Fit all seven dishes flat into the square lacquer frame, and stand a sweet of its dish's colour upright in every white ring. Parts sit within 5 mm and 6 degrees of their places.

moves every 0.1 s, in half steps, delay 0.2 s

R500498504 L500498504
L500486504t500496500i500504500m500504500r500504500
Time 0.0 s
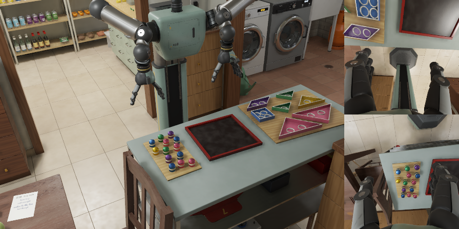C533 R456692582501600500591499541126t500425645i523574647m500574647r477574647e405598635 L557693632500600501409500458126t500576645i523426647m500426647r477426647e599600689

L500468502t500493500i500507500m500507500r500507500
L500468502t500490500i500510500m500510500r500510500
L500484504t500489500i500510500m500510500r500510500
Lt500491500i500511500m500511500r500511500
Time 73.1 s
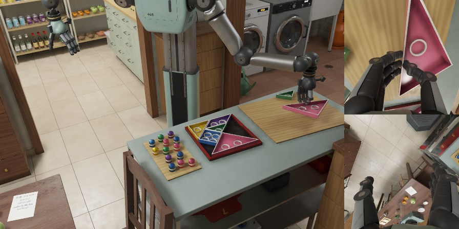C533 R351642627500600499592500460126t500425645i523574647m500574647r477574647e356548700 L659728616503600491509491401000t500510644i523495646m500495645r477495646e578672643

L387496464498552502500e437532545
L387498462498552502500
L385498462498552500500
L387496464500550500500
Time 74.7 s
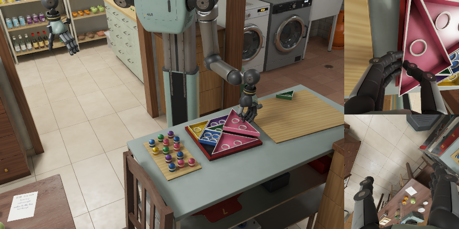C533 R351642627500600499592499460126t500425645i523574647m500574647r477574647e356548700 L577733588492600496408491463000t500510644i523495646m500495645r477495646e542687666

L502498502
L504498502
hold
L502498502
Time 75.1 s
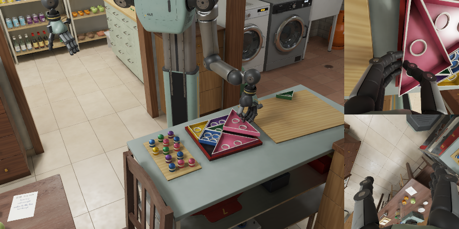C533 R351642628500600499592499460126t500425645i523574647m500574647r477574647e356548700 L577733588492600496408491463000t500510644i523495646m500495645r477495646e542687666

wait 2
L502500504
L502504504500500502500
L500508504m500511495
L500510504
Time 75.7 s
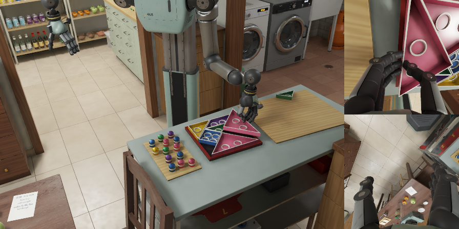C533 R351642628500600499592499460126t500425645i523574647m500574647r477574647e356548700 L577733588492600496408491463000t500510644i523495646m500495645r477495646e542687666

L502510502
L502508502
L500508502
L496508500
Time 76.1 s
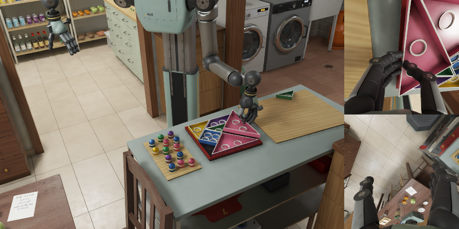C533 R351642628500600499592499460126t500425645i523574647m500574647r477574647e356548700 L578736589491600496408491463000t500510644i523495646m500495645r477495646e540687665

L494506499
L494506499
L496506500
L500508502
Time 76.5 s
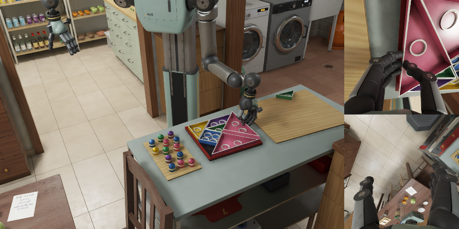C533 R351642628500600499592499460126t500425645i523574647m500574647r477574647e356548700 L577738588491600496408491463000t500510644i523495646m500495645r477495646e539687665

L502508502
L500508502
L500506502
hold
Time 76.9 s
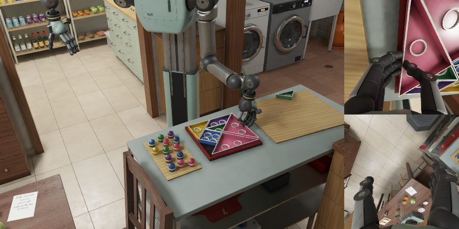C533 R351642628500600499592499460126t500425645i523574647m500574647r477574647e356548700 L576740588492600496408491463000t500510644i523495646m500495645r477495646e537687664

hold
hold
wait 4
Lt500483491i500510495m500507497r500510495
L500496500t500497499i500502500m500501500r500502500
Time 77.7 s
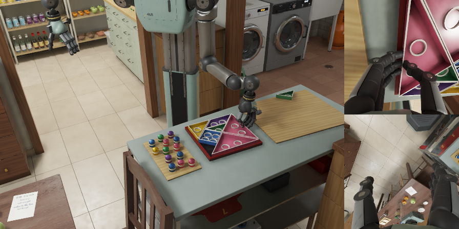C533 R351642628500600499592499460126t500425645i523574647m500574647r477574647e356548700 L576741588492600496408491463000t500510644i523495646m500495645r477495646e536687664

L500498500t500501500i500499500m500499500r500499500
hold
Lt500500499i500499499m500499499r500499499
Lt500500499
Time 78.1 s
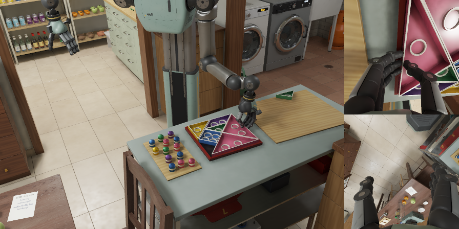C533 R351642628500600499592499460126t500425645i523574647m500574647r477574647e356548700 L576741588492600496408491463001t500512645i523494647m500493646r477493647e537687664

Lt500503500i500496500m500496500r500496500
L502496502t500509500i500489500m500491501r500490500
L502480502t500509500m500491501
L507462507502498500500t500506500m500493501
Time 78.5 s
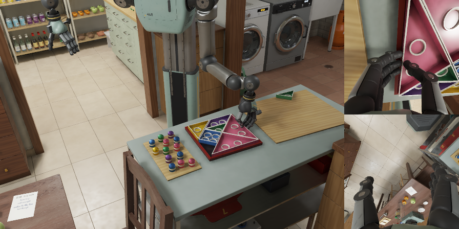C533 R351642628500600499592499460126t500425645i523574647m500574647r477574647e356548700 L576741588491600496408490463005t500514644i523491646m500491645r477491646e536687663

L527448529502486500500t500502500
L553446557502472502500
L573464578502460502500t500499500r500499500
L582486589504452502500m500499500
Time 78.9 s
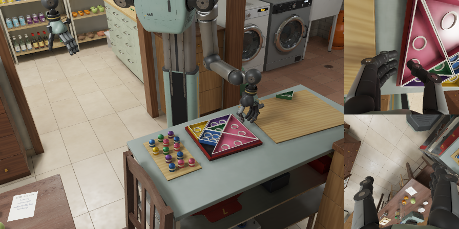C533 R351642627500600499592499460126t500425645i523574647m500574647r477574647e356548700 L580732592492600496411491456020t500521644i523482646m500483646r477483646e542687667

L587496595504450502500
L587500591504452500500
L587502593506450499500e523492526
L585500593506450499500e528492521
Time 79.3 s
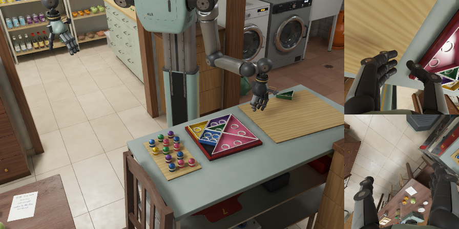C533 R351642628500600499592499460126t500425645i523574647m500574647r477574647e356548700 L598729611492600495432491427020t500520644i523482646m500482646r477482646e546686675

L587500595506452497500e528492515
L585500593506452497500e529492511
L587500593506450497500e535492506
L585500591506452497500e538490502
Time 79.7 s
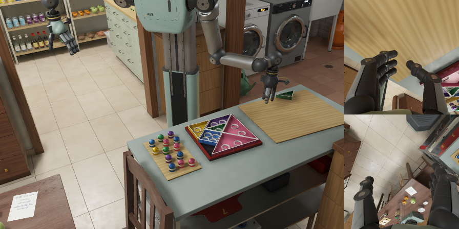C533 R351642628500600499592499460126t500425645i523574647m500574647r477574647e356548700 L617729631495600496463495407020t500520644i523482646m500482646r477482646e551684679

L585500591506452497500e542488499
L585502593506452497500e548486495
L585504593506452495500
L580508588506454495500
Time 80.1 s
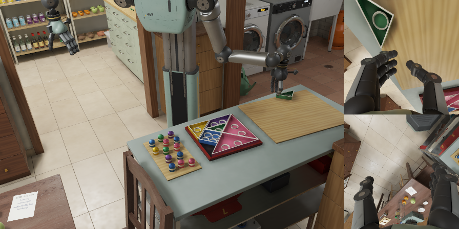C533 R351642628500600499592499460126t500425645i523574647m500574647r477574647e356548700 L636729652497600498500498400020t500520644i523482646m500482646r477482646e559682679

L557518562506466497500
L534526538504478498500
L514518517502488498500
L505506506502496498500
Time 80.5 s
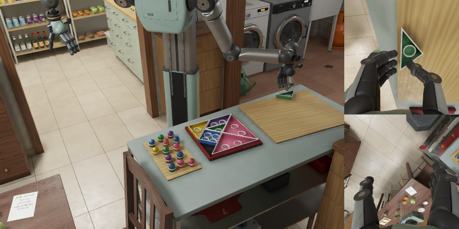C533 R351642628500600499592499460126t500425645i523574647m500574647r477574647e357548700 L651732668499600501530501405020t500520644i523482646m500482646r477482646e570679675

L500500502
hold
L500502502i500501500m500501500r500501500
L500518500502502500500t500496500i500504500m500505500r500504500
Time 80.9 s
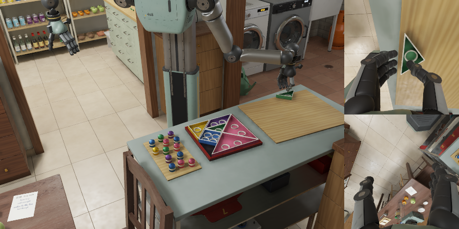C533 R351642627500600499592499460126t500425645i523574647m500574647r477574647e357548700 L652733669500600501533501406020t500520644i523482646m500482646r477482646e571678672

L498532498
L498532500i500504500m500505500r500504500
L500524502t500496500i500505500m500505500r500504500
Lt500496500m500505500r500504500
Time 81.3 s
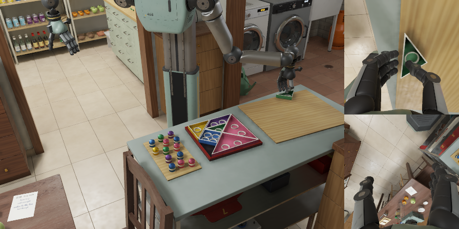C533 R351642628500600499592499460126t500425645i523574647m500574647r477574647e357548700 L652738669500600502533502406013t500517644i523485646m500486647r477485646e570679668

L500502502i500505500m500505500r500504500
Lt500496500i500505500m500505500r500504500
Lt500496500i500505500m500505500r500504500
Lt500496500i500505500r500504500
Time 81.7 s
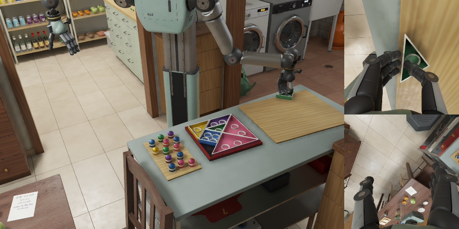C533 R351642628500600499592500460126t500425645i523574647m500574647r477574647e357548700 L652741669500600502533502405004t500513644i523490647m500491647r477490646e570679665

Lt500501500m500501500r500504500
Lt500495498i500502499m500504498r500502499
Lt500483491i500507496m500510495r500507496
Lt500473484i500513493m500515492r500512493
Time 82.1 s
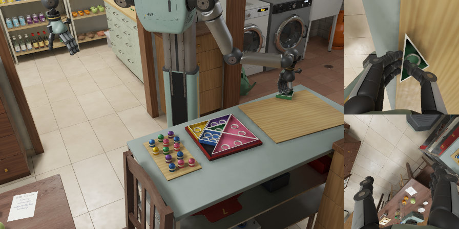C533 R351642627500600499592499460126t500425645i523574647m500574647r477574647e357548700 L652741668500600502533502405001t500512645i523494647m500494647r477493647e570679665

Lt500472483i500514493m500516492r500513493
Li500514493m500516492
Lr500513494
L500490502
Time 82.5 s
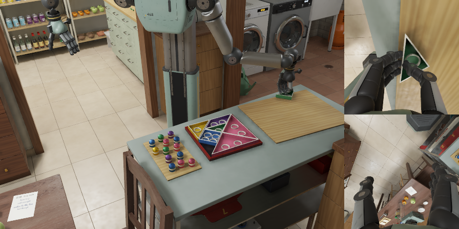C533 R351642628500600499592500460126t500425645i523574647m500574647r477574647e357548700 L652741669500600502533502405000t500509644i523495646m500495646r477494645e570679665

L500482502
L500472502
L500466504
L502466504
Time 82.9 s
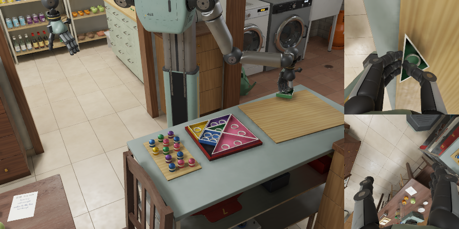C533 R351642627500600499592500460126t500425645i523574647m500574647r477574647e357548700 L652738668500600502533502406000t500509644i523495646m500495646r477494646e570679667

L500472502
L500484502
L500494502
hold
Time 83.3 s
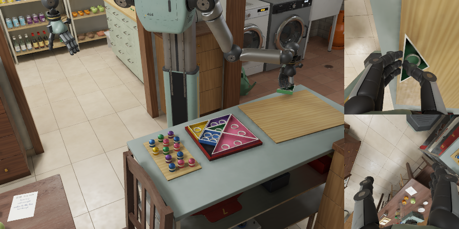C533 R351642628500600499592500460126t500425645i523574647m500574647r477574647e357548700 L652732668500600502532502405000t500509644i523495646m500495646r477494646e571678673

hold
L485488488500518498500
L467478472500540498500
L447482456498556500500
L435490443498566502500
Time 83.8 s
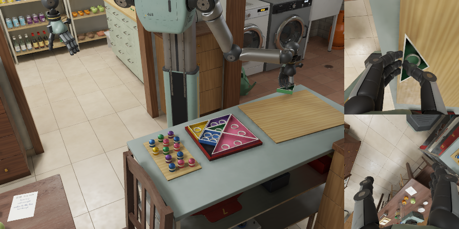C533 R351642627500600499592500460126t500425645i523574647m500574647r477574647e357548700 L651731667501600502528502404000t500509644i523495646m500495646r477494646e570679675

L430496435498572500500
L430498435498572500500
L431498437498572500500
L431498437498572500500e457508509
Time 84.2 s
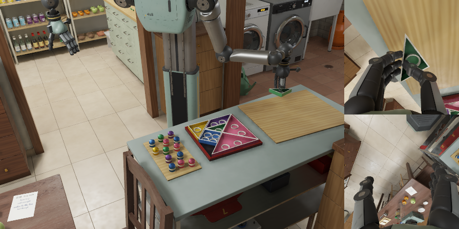C533 R351642628500600499592500460126t500425645i523574647m500574647r477574647e357548700 L638728655502600502480502402000t500509644i523495646m500495646r477494646e559682680

L430500435498570500500
L433500437498570502500
L433498437498570502500
L433498437498570500500
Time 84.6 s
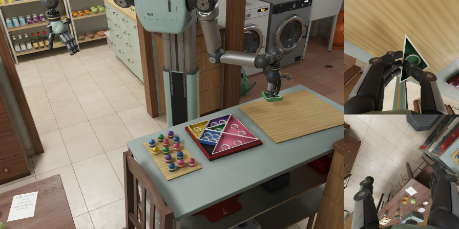C533 R351642628500600499592500460126t500425645i523574647m500574647r477574647e357548700 L622728641503600501432502427000t500509644i523495646m500495646r477494646e548684682

L433498437498570500500
L431500437498570500500
L431498437498570500500
L433498437498570500500
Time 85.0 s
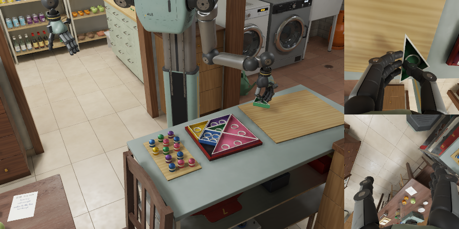C533 R351642627500600499592500460126t500425645i523574647m500574647r477574647e357548700 L606728626502600499404502473000t500509644i523495646m500495646r477494646e541685682

L433498437498570500500
L433500437498570500500
L433500437498570500500
L430498435498572500500
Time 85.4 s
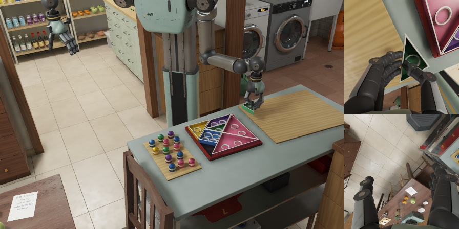C533 R351642628500600499592499460126t500425645i523574647m500574647r477574647e356548700 L591728612502600498404502527000t500509644i523495646m500495646r477494646e537685682

L433498437498570500500
L433498437498570500500
L433498437498570500500
L433498437498570500500
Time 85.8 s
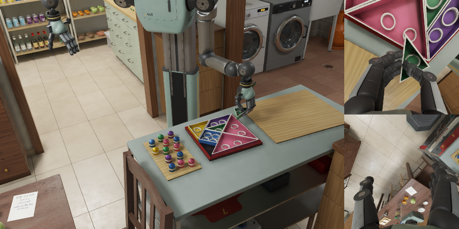C533 R351642628500600499592499460126t500425645i523574647m500574647r477574647e356548700 L575728598501600497432503573000t500509644i523495646m500495646r477494646e536686678

L433498437498568500500
L433498437500570500500
L431498437500572500500
L433498437498570500500
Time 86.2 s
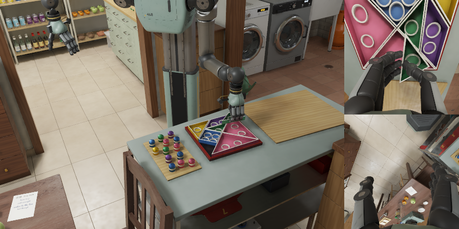C533 R351642628500600499592499460126t500425645i523574647m500574647r477574647e356548700 L560728584500600496478504598000t500509644i523495646m500495646r477494646e535687670

L432498435498570500500
L433498437498570500500
L431496437498570500500
L431498437498570500500
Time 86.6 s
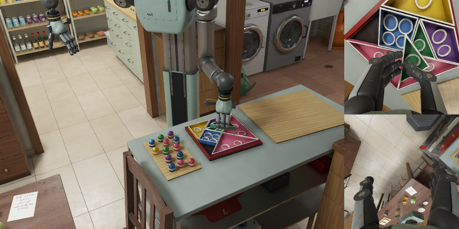C533 R351642628500600499592499460126t500425645i523574647m500574647r477574647e356548700 L545728569499600497533503594000t500509644i523495646m500495646r477494646e533687659

L433500437498570500500
L435506439498568500500
L451516457498554500500
L469524473498538500500
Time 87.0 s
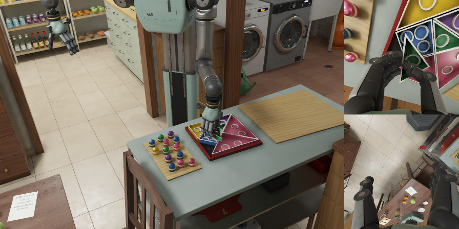C533 R351642628500600499592499460126t500425645i523574647m500574647r477574647e356548700 L529729555498600498577503564000t500509644i523495646m500495646r477494646e529685645

L489516489500518500500
L498504498
hold
hold
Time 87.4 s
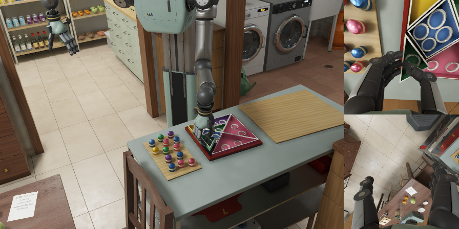C533 R351642627500600499592499460126t500425645i523574647m500574647r477574647e356548701 L521733548497600499592503538000t500509644i523495646m500495646r477494646e527683638

hold
L502504502498498500500
L502508504
L504510504
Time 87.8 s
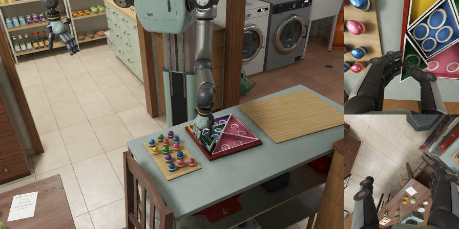C533 R351642628500600499592499460126t500425645i523574647m500574647r477574647e356548701 L521733548497600498592503538000t500509644i523495646m500495646r477494646e527683638

L504510502498500500500
L502508502
L500508502
L502508502t500474484i500515492m500517491
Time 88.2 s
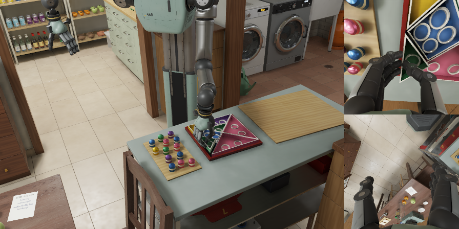C533 R351642628500600499592499460126t500425645i523574647m500574647r477574647e356548701 L522736548497600497592504539000t500509644i523495646m500495646r477494646e528683639

L506508503
L508508503
L508508503
L506508503
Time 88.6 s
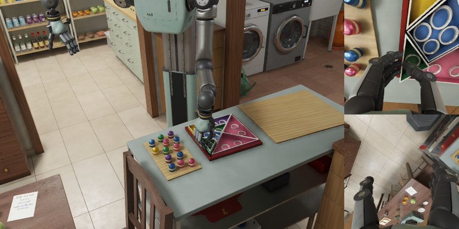C533 R351642628500600499592499460126t500425645i523574647m500574647r477574647e356548701 L522738548497600497592504539000t500509644i523495646m500495646r477494646e529683640

L502508504
L500510502
L500510500
L500506500
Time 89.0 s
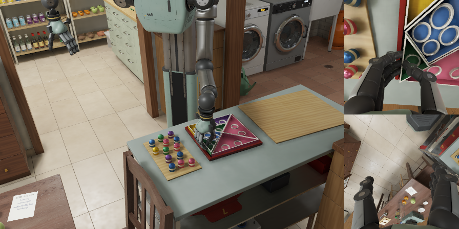C533 R351642628500600499592499460126t500425645i523574647m500574647r477574647e356548701 L523740548497600497592504539000t500509644i523495646m500495646r477494646e529684640

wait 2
Lt500479488i500512494m500514493r500511495
L502498502t500492496i500505498m500505498r500504498
Lt500501500i500499500m500499500r500499500
L502500502
Li500499500m500499500r500499500
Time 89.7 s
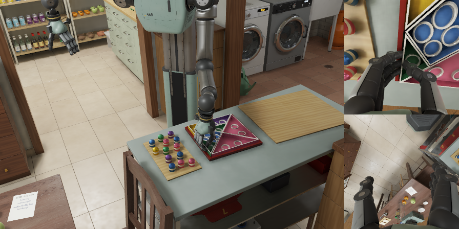C533 R351642628500600499592499460126t500425645i523574647m500574647r477574647e356548701 L523741548497600497592504539000t500510644i523495646m500495646r477494646e529683640

Lt500500499i500499500r500499500
Lt500502500i500498500m500498500r500498500
L502496502t500507500i500492500m500492500r500493500
L502480502t500510500i500490500m500489499r500491500
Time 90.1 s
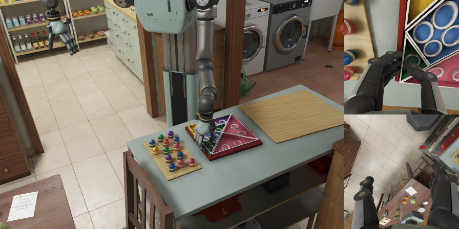C533 R351642628500600499592499460126t500425645i523574647m500574647r477574647e356548701 L523742548497600497592504539002t500512644i523493646m500493647r477492646e529683640

L500464502t500507501m500491500
L500454502504500498500m500495500
L500452502505498493500t500500501
L500468500504498496500i500499500
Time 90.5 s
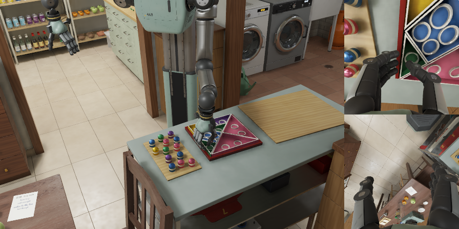C533 R351642628500600499592499460126t500425645i523574647m500574647r477574647e356548701 L523738548497600497592504539018t500519644i523485646m500484646r477484646e529683640

hold
L502498502502500500500
hold
hold
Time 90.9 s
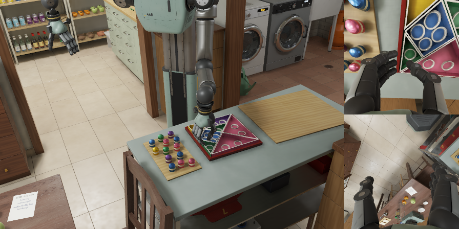C533 R351642628500600499592499460126t500425645i523574647m500574647r477574647e356548701 L523731548500600500592500539020t500520645i523483646m500482646r477483646e529683638

Lt500501500i500499501r500499501
Lt500508503i500487504m500492503r500487504
Lt500527505i500458504m500474505r500458504
Lt500542504i500433492m500456503r500433492
Lt500547498i500432480m500453497r500432480
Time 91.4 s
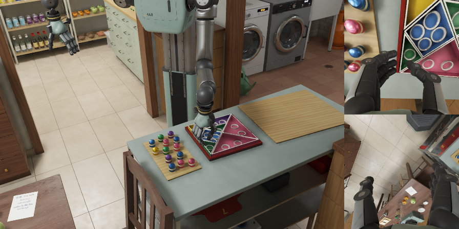C533 R351642628500600499592499460126t500425645i523574647m500574647r477574647e356548701 L523731548500600500592499539022t500521646i523480648m500481647r477480648e529683638

Lm500467495
Lt500521494i500478486r500478486
Li500490493r500490493
Lt500506498
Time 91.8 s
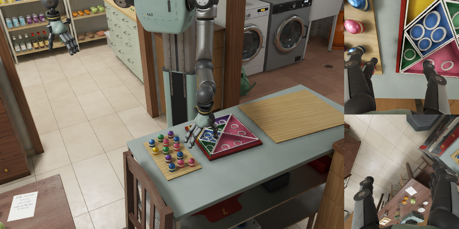C533 R351642628500600499592499460126t500425645i523574647m500574647r477574647e356548701 L523731548500600500592499539116t500565649i523407637m500432649r477407636e529683638

Lt500501499m500501500
L501492510498494500500t500496500m500505500
L500486522498482500500t500492500m500508500
L500492540498466502500t500491499m500510499
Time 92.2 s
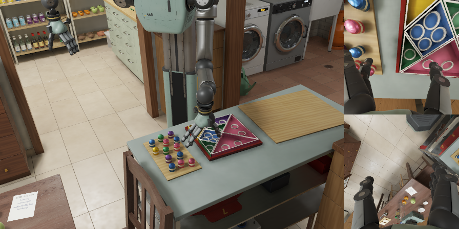C533 R351642628500600499592499460126t500425645i523574647m500574647r477574647e356548701 L523731549500600500592499539126t500575645i523397629m500427647r477397629e529683638

L500498554498450502500t500490499m500510499
L500502558498442502500t500492499m500510499
L500502558496442504500t500493500m500510500
L502502550496450504500t500494500m500511500
